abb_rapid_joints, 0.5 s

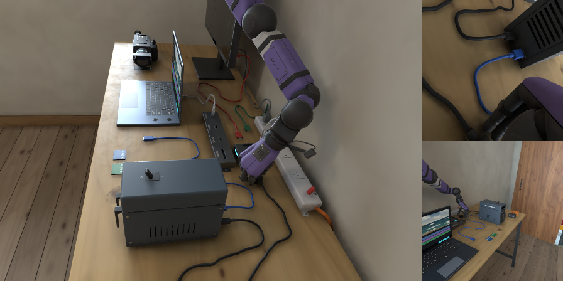R joints 64 52 17 64 -63 26, 113 -547 18, 12 26 -96, -88 -42 -22, 37, tips 14 4 123, 21 57 121, 4 56 123, -8 26 68, -19 29 65. Torso joints 380. Base. Camera -185 -1050 595, 23 75 -63, 97 -19 12
MoveAbsJ [64.3,51.6,16.8,64.2,-62.9,26.0], vmax, fine, tool0;
g_MoveTo 37.3;
Set_thumb [13.9,4.2,123.2];
Set_index [20.7,56.7,121.5];
Set_middle [3.7,56.2,123.1];
Set_ring [-7.8,26.2,68.2];
Set_little [-18.5,28.6,64.7];
Set_torso [380.3];
Set_base [0.0,0.0,0.0];

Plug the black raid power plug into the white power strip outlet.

g_MoveTo 10.2;
Set_thumb [15.3,24.2,120.9];
Set_index [20.7,53.5,120.7];
Set_middle [3.7,56.1,123.2];
Set_ring [-8.8,26.4,68.4];
Set_little [-17.1,29.2,64.4];
Set_base [-0.1,0.0,0.0];
